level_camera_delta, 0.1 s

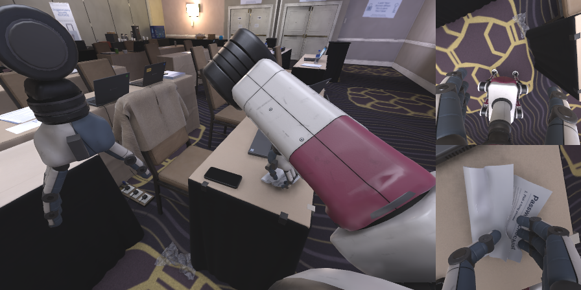R 246 498 506, 18 98 4, 73 -10 -68, 25, tips 0 -21 143, 23 22 145, 0 22 146, -23 23 146. L -213 250 230, 0 100 0, 80 0 60, 126, tips 0 76 145, 23 -74 147, 0 -74 147, -23 -74 147. Camera 519, 0 55 83, 100 0 0

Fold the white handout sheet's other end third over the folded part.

R501503499509500510495t500502500i500498500m500498500r500497500 L500500500
